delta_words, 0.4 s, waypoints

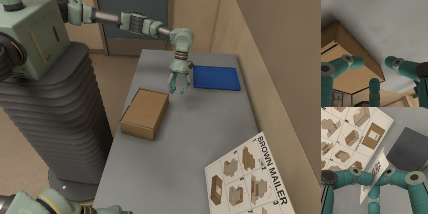R -35 575 120, 76 64 -2, -64 76 2, 0, tips 0 -10 132, 5 2 133, -6 2 132. L 75 646 745, -13 90 -41, 95 0 -30, 37, tips 0 27 146, 23 -13 145, -23 -13 145. Base. Camera 802, 0 72 70, 100 0 0

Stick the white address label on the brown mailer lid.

R right 70 up 19 away 121 cw 4 open 16t500517486i476487474m523488475 L left 22 up 12 away 7 tipaway 9 tipright 3 open 5t500502501i502499501m497499501 B500500500
